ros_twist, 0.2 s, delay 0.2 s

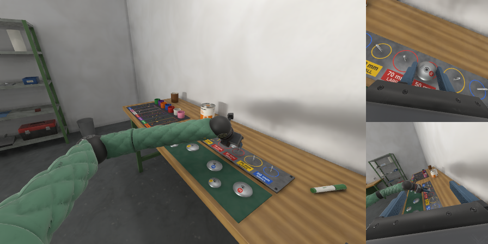R 568 -402 315, 79 61 -7, 60 -79 -11, 110. L 844 -96 61, 61 -41 -67, -56 -83 -1, 48. Camera 150 15 466, 89 19 -41, 21 -98 -1

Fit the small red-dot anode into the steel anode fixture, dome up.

right_twist: {linear: {x: -0.002, y: 0.001, z: 0.001}, angular: {x: 0.00, y: 0.00, z: 0.00}}
right_gripper: {position: 0.110}
left_twist: {linear: {x: 0.006, y: -0.028, z: -0.001}, angular: {x: 0.00, y: 0.00, z: 0.00}}
left_gripper: {position: 0.039}
